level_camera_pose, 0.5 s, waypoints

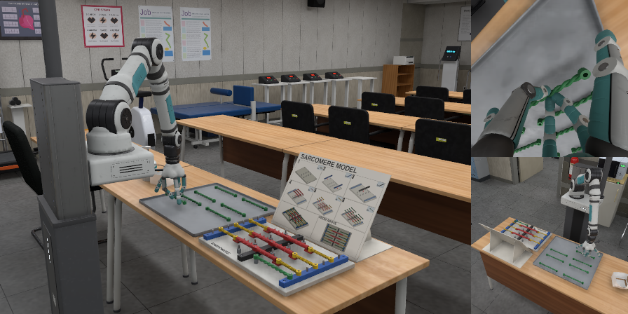R -274 642 1898, 0 100 0, 81 0 59, 7, tips 0 -10 146, 102 -33 138, 6 10 146, -6 10 145, -102 -33 138. Base. Camera 1404, 0 24 97, 100 1 0
R432661724500600500581500559007t500500500i500500500m500500500r500500500l500500500 B500500500

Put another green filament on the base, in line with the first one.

R441650705500600500581500559007t500524482i490503506m488480485r511481485l512504506
